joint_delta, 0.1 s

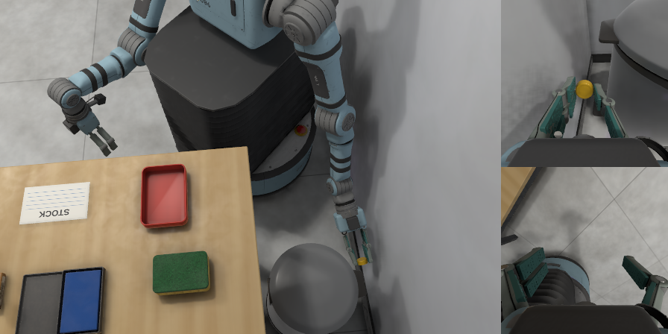R joints 31 0 74 0 -106 0, 454 -212 466, 0 0 -100, 0 -100 0, 120. L joints -6 25 24 71 32 -17, 191 602 299, 45 75 -48, 81 -58 -14, 30. Torso joints 26. Camera 620 550 1554, -32 -29 -90, -64 77 -1

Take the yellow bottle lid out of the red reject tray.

R502500503500495500500 L477503543540496462470 T488
